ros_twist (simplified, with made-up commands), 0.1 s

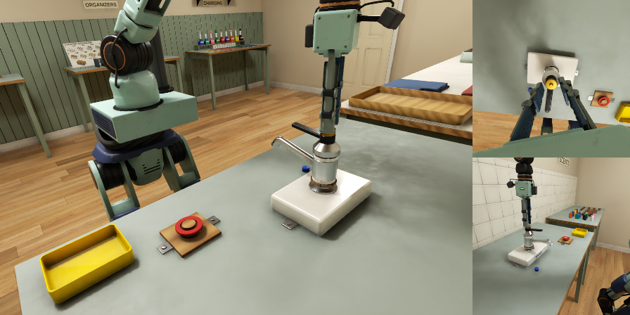R 589 154 198, 0 1 -100, 38 -93 -1, 39. Base. Camera 862 -307 374, -70 57 -44, 65 75 -6

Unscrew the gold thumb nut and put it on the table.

twist: {linear: {x: 0.000, y: -0.005, z: -0.012}, angular: {x: 0.00, y: 0.00, z: 0.00}}
gripper: {position: 0.015}
cmd_vel: {linear: {x: 0.000, y: 0.000}, angular: {z: 0.00}}
